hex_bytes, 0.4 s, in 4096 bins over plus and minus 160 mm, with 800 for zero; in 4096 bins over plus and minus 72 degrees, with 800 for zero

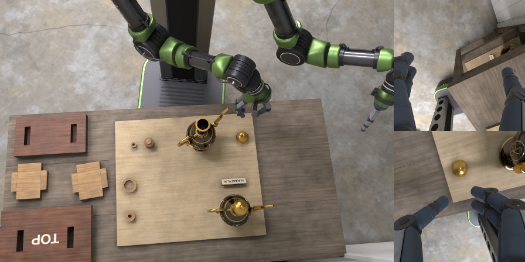R 219 1228 407, -3 97 -22, -100 -1 10, 33, tips 0 -24 145, 12 25 146, -12 25 146. L 649 1226 419, 11 99 -6, -49 0 -87, 126, tips 0 75 145, 12 -74 147, -12 -74 147. Base. Camera 1388, 3 96 27, 100 -3 0

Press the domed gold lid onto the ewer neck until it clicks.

952867A4D8CB77C85ECAD8008327FE8007E37FD8007E77FD800800800800800800000800800800800800800800800800800800800
